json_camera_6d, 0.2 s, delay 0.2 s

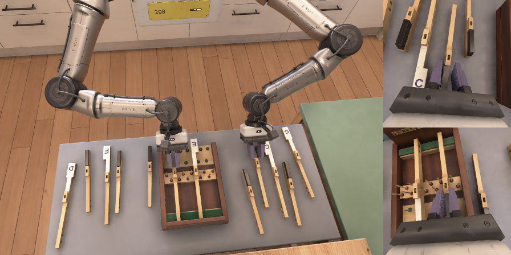R -57 112 852, 6 96 26, -99 8 -7, 11. L 219 89 911, 6 96 26, -99 8 -8, 23. Camera 871, 3 -47 -88
{"right": {"position": [-0.057, 0.112, 0.852], "rotation": [0.092, 0.257, -0.962, -0.994, 0.084, -0.073], "gripper": 0.011}, "left": {"position": [0.219, 0.089, 0.911], "rotation": [0.102, 0.254, -0.962, -0.993, 0.084, -0.083], "gripper": 0.023}}

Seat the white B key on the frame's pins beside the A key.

{"right": {"position": [-0.057, 0.112, 0.851], "rotation": [0.093, 0.257, -0.962, -0.994, 0.084, -0.074], "gripper": 0.026}, "left": {"position": [0.219, 0.089, 0.910], "rotation": [0.103, 0.254, -0.962, -0.993, 0.084, -0.084], "gripper": 0.000}}
